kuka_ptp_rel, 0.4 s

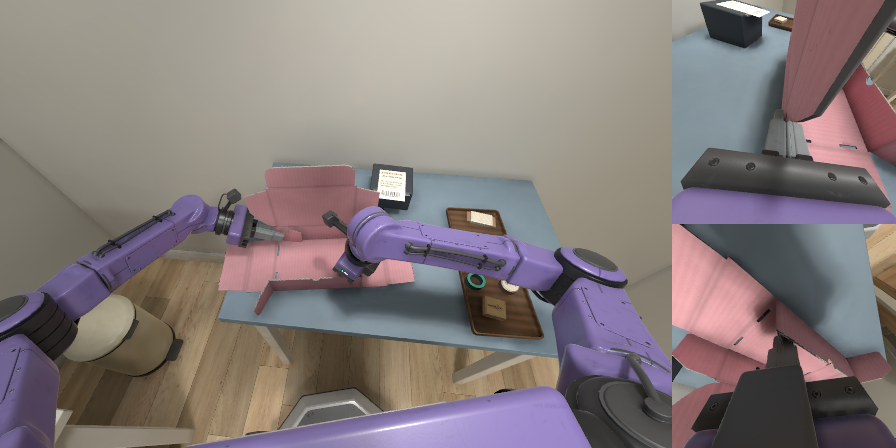R joints 55 44 108 124 -92 -101 -123, 423 -73 52, 22 19 -96, -75 66 -4, 2. L joints 64 39 95 68 -14 -71 102, 556 80 37, -10 -90 -43, -99 11 0, 5. Torso joints 726. Base. Head -8 53. Camera 124 -10 634, 60 -8 -80, -14 -99 0

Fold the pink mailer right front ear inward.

R: PTP_REL {A1 0.47, A2 0.33, A3 -0.46, A4 0.04, A5 0.82, A6 1.17, A7 -4.26}
R: GRIP(0.0)
L: GRIP(0.0)
